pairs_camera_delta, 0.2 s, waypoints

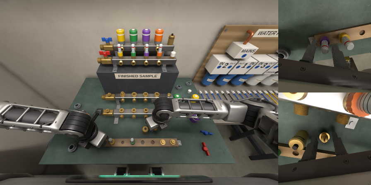R 88 187 498, 0 64 77, 90 -33 28, 35. L -182 225 433, 0 64 77, 91 33 -27, 37. Base. Head 0 50. Camera 1331, 0 -64 -77

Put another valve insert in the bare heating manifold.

R: position x=+0 y=+1 z=+1 rotation rx=+0.1 ry=+0.2 rz=-0.4 grip=-35 | L: rotation rx=-0.4 ry=+0.1 rz=-0.4 | base forward=+0 left=+0 turn_left=+0.0 | head pan=+0.0 tilt=-0.1
